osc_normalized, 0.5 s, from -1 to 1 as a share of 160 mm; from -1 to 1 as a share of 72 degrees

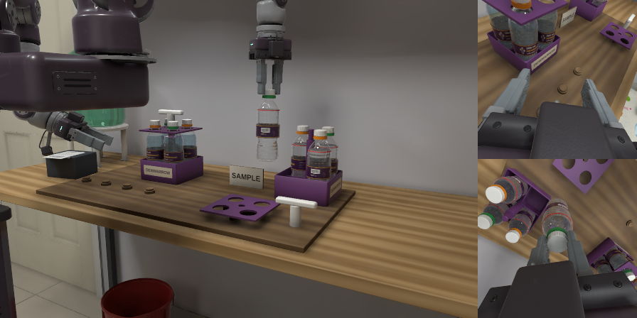R 492 -277 295, -1 1 -100, -75 67 1, 29. L 366 185 143, 48 -77 -42, -85 -53 1, 80. Base. Camera -399 -682 315, 86 47 -20, 48 -88 0

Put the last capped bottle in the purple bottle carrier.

[0.207, -0.327, -0.098, 0.003, -0.004, -0.071, 0.56, 0.001, -0.003, 0.000, 0.000, 0.000, 0.000, -0.70, 0.000, 0.000, 0.000]
